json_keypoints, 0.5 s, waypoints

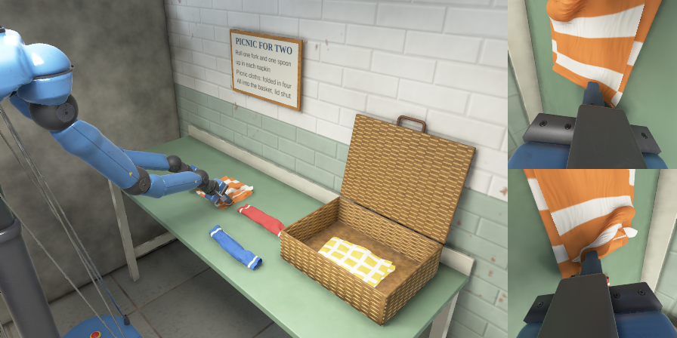R 703 -116 840, 65 3 -76, 76 3 65, 0. L 702 57 840, 64 -3 -76, -76 4 -65, 0. Base. Camera -203 -1284 1772, 59 65 -47, 73 -68 -3
{"right": {"points": [625.8, -120.2, 931.5, 695.5, -116.8, 833.5, 710.8, -116.1, 846.4]}, "left": {"points": [624.6, 60.9, 932.0, 694.2, 57.1, 833.8, 709.5, 56.4, 846.7]}, "base": [0.0, 0.0, 0.000]}

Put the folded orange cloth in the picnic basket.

{"right": {"points": [586.5, -119.6, 930.4, 654.7, -116.4, 831.1, 672.5, -115.6, 846.1]}, "left": {"points": [585.3, 61.5, 930.7, 654.1, 57.9, 831.8, 670.7, 57.0, 845.8]}, "base": [0.0, -0.1, 0.000]}
